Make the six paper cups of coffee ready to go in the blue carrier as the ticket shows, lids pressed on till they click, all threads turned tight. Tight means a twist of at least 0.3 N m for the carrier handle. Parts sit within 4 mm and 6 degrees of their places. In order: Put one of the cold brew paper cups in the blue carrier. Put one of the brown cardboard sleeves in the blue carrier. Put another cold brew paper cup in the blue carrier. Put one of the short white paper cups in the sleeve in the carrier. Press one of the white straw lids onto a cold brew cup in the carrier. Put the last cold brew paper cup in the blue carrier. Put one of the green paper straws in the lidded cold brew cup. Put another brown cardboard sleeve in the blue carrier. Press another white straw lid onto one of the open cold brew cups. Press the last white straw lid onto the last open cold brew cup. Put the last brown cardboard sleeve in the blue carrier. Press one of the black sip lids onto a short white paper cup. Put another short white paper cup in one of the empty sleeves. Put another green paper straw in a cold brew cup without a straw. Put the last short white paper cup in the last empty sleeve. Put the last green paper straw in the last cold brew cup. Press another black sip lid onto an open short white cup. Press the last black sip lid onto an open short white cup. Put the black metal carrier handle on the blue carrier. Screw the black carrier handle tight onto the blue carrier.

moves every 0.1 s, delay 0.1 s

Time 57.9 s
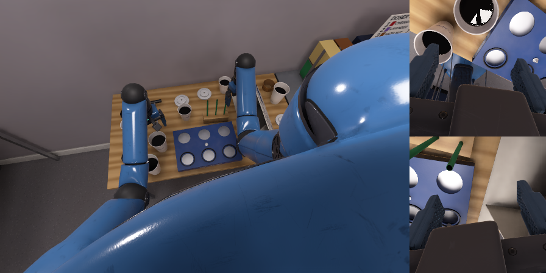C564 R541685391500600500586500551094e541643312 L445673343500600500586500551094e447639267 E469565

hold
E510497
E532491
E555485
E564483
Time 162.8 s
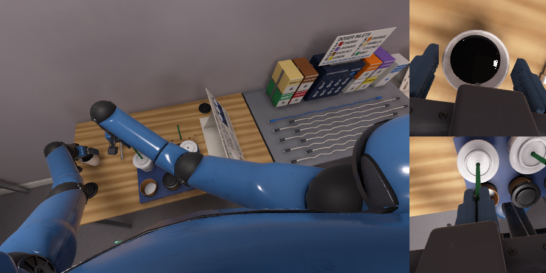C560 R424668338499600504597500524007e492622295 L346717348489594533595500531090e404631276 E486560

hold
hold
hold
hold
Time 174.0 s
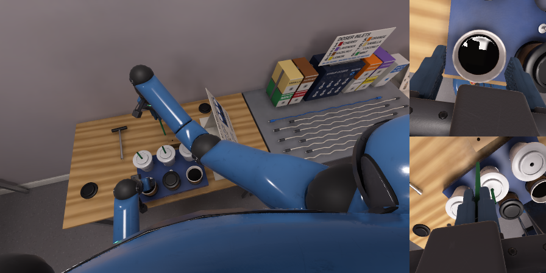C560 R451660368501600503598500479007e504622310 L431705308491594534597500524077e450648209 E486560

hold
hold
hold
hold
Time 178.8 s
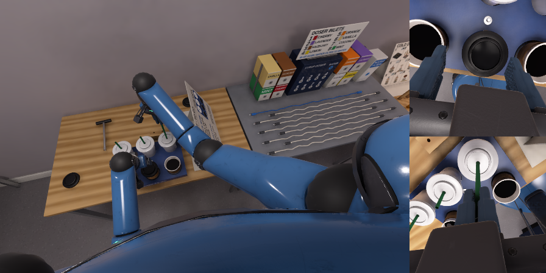C560 R452666366501600504596500473007e505625308 L427695327491594533597500524077e447652230 E486560

R500508500
R500507500
R500504500
hold
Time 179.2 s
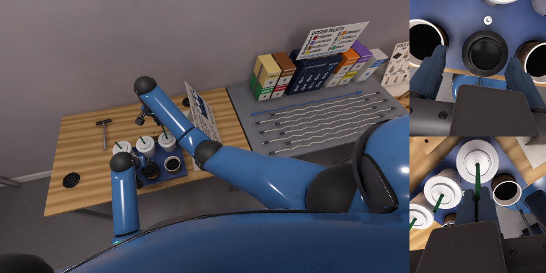C560 R452669366501600504596500473007e506626307 L427695327491594533597500524077e447652230 E486560

hold
hold
hold
R500499499
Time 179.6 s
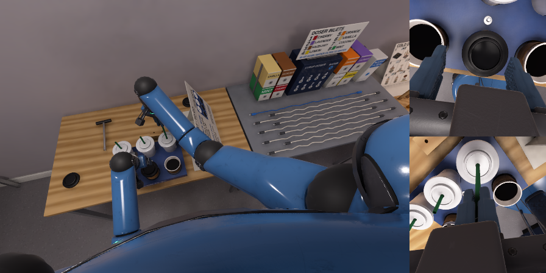C560 R452669366501600504596500473007e506626307 L427695327491594533597500524077e447652230 E486560

hold
hold
hold
R500512500
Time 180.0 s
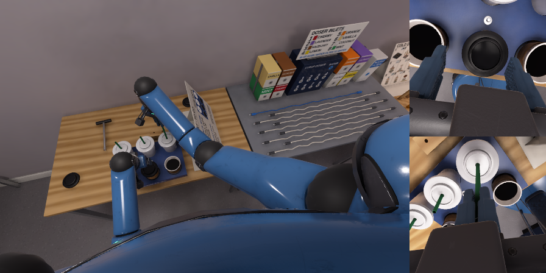C560 R452669366501600504596500473007e506626307 L427695327491594533597500524077e447652230 E486560

R500525500
R500536500
R500541500
R500542499
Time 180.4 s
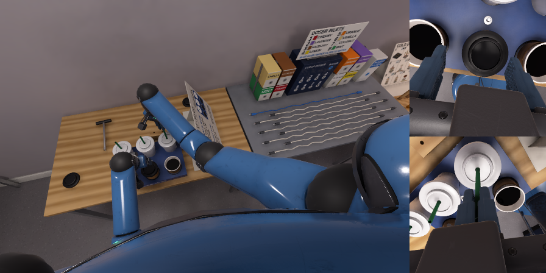C560 R452679366502600504596500473007e506627307 L427695328491594534597500524077e447652230 E486560

R500539499
R500527500
R500514500500500500519
R500506500
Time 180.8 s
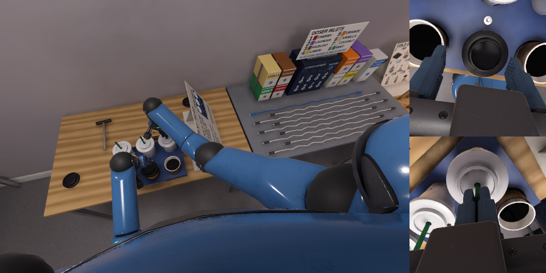C560 R452695366502600504596500473007e506627307 L427695327491594533597500524077e447652230 E486560

hold
R500500500
hold
hold
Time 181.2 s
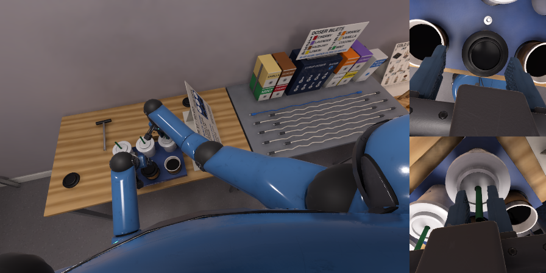C560 R452697366502600504596499473026e506626307 L427695327491594533597500524077e447652230 E486560

R500498500
R500490500
R500480500
R500473499
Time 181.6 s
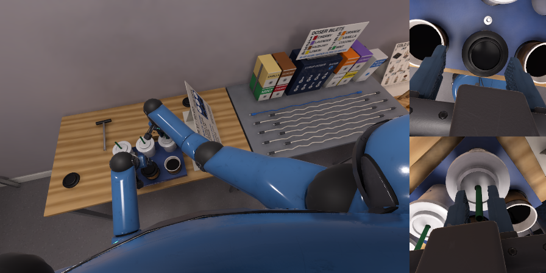C560 R452695366502600504596500473026e506626307 L427695327491594533597500524077e447652230 E486560

R501469500500500500540
R506471503501502500540
R512474506501505500540
R522473512502509499540
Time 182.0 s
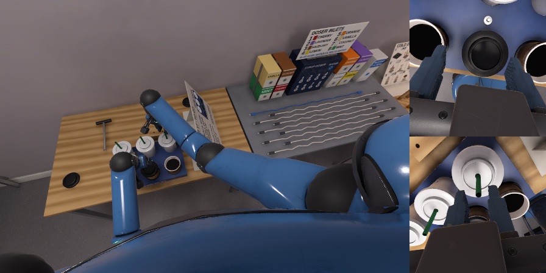C560 R453683367501600505596500471034e507628306 L427695328492594534597500524077e447652230 E486560

R531470519504512498527
R537472521504514498500
R541477521503515498500
R544482520503515497500
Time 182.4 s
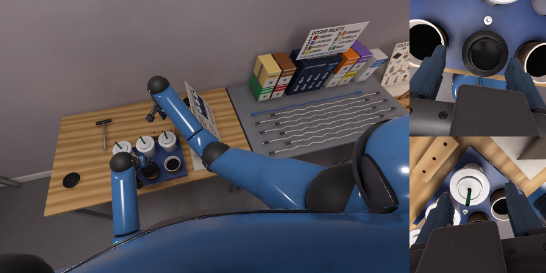C560 R465670374504600509590501456073e512629308 L427695327492594534597500524077e447652230 E486560

R546487520504515497500
R548493519504514497500
R550499517503514497500
R550503515502514497500
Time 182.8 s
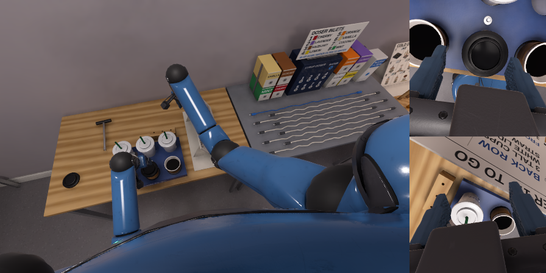C560 R486664382510599513577501437076e520631310 L427695327492594534597500524077e447652230 E486560

R550504513502513497500
R550504512502513497500
R551504511502514497500
R551502509502514498500
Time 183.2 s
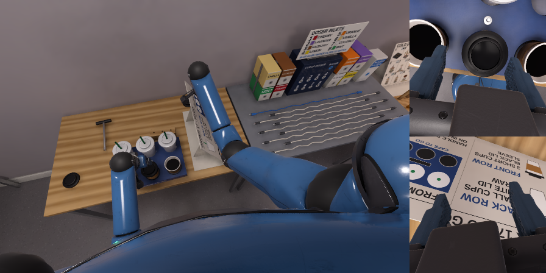C560 R508666388517598513562500422076e528634311 L427695327492594534597500524077e447652230 E486560

R551501508501514498500
R551500507501514497500
R551499507501514497500
R551498506501514498500
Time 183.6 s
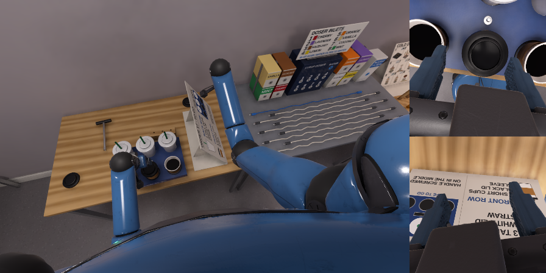C560 R531667392522597511544500410076e537635313 L427695327492594534597500524077e447652230 E486560

R552496505501514498500
R552497505501514497500
R551497505501514497500
R550497504500513497500
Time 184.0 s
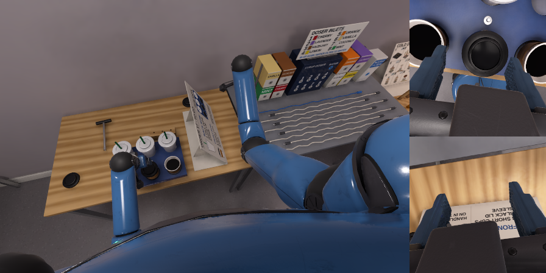C560 R554666395527596506523500403076e545634315 L427695327492594534597500524077e447652230 E486560

R548497503500513497500
R539498502500511498500
R527498502501507498500
R514499501501503499500
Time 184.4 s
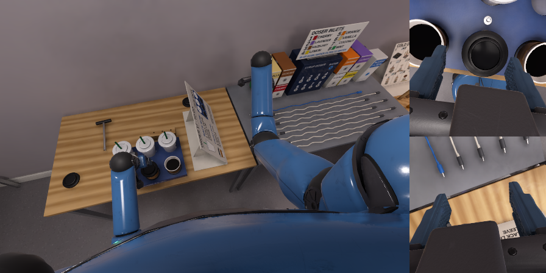C560 R574665396531595501504499400076e553631319 L427695327491594534597500524077e446652230 E486560

R504500500
hold
hold
hold
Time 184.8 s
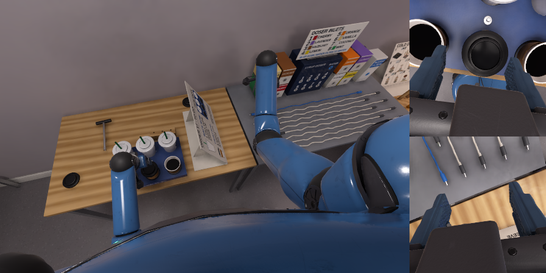C560 R578665397532595501501500400076e554631319 L427695327491594533597500524077e447652230 E486560

hold
B501501501
B504503506
B509506513
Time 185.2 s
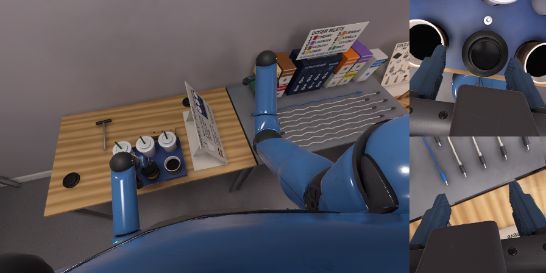C560 R578665397532595501502500400076e554631319 L427695327491594534597500524077e446652230 E486560

B514510519
B519514525
B523518530
B526520535
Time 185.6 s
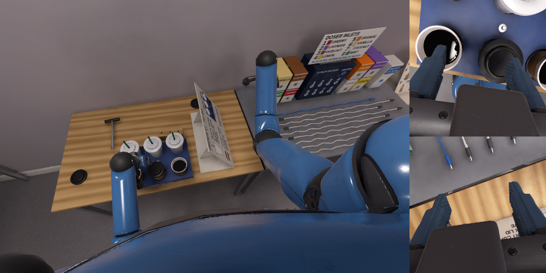C560 R577665397532595501502500400076e553631320 L427695328491594534597501524077e445652231 E486560

B529522539
B531524542
R500499499 B532525545
B533526546
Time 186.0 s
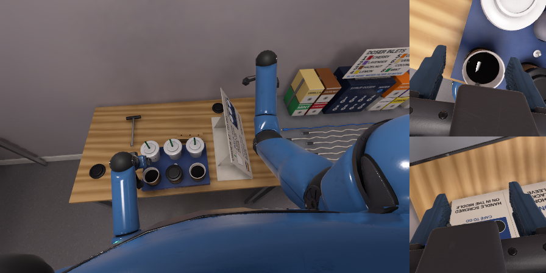C560 R578665396532595501502500400076e554631319 L427695327491594533597500524077e446652230 E486560

B534526546
B534526546
B532525545
B530524542
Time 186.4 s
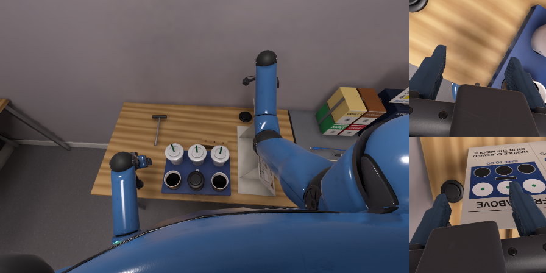C560 R578665396532595501502500400076e554631319 L427696327492594533597500524077e447652230 E486560

B528522538
B525519534
B521516529
B518513524
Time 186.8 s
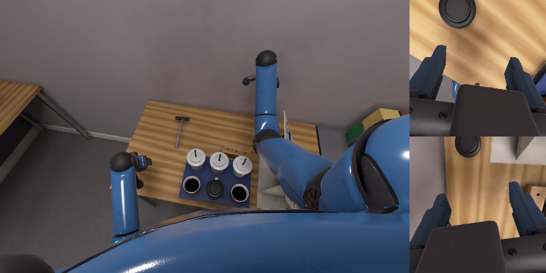C560 R578665396532595500502500400076e555631319 L428696327492594533597500524077e447652230 E486560

B514510518
B508506512
hold
hold
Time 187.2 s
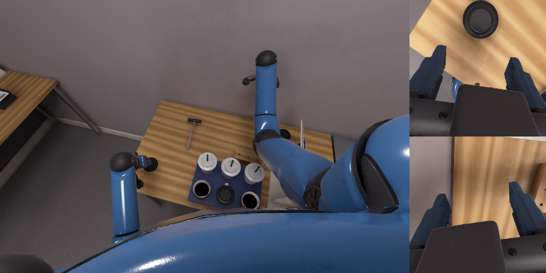C560 R578665396532595500502500400076e555631319 L428696327492594533597500524077e447652229 E486560

hold
hold
hold
hold
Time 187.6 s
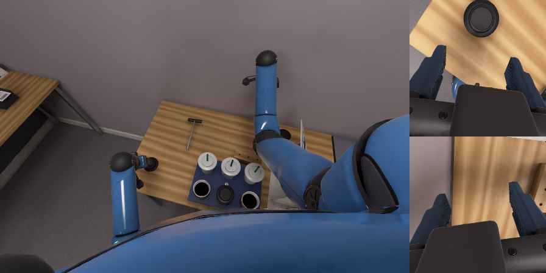C560 R578665397532595501502500400076e553631320 L427695328491594534597500524077e446652231 E486560

hold
hold
hold
hold
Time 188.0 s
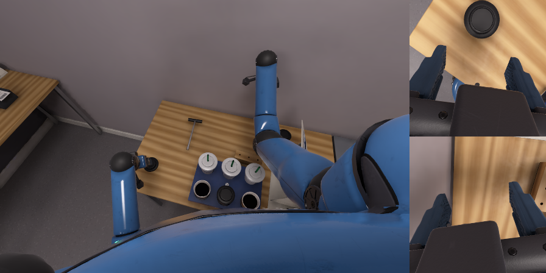C560 R578665396532595501502500400076e555631319 L427696327492594533597500524077e447652230 E486560

R501501499 L500501500
R500506500e500506500 L500506500e500506500
R499512501e500513500 L500512500e500513500
R499518500e500518500 L500518500e500519500
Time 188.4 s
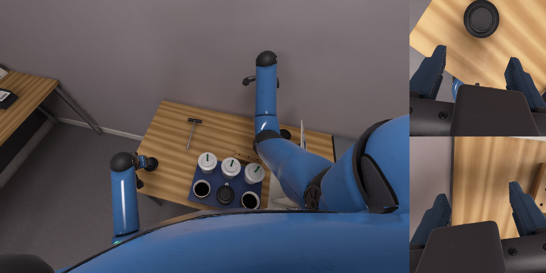C560 R578665396532595501502500400076e554631319 L427696328491594534597500524077e446652230 E486560

R500523500e500521499 L500523500e500520500
R500525500e500521499 L500525500e500521499
R500523500e500521499 L500523500e500520500
R500520500e500520500 L500521499e500520500
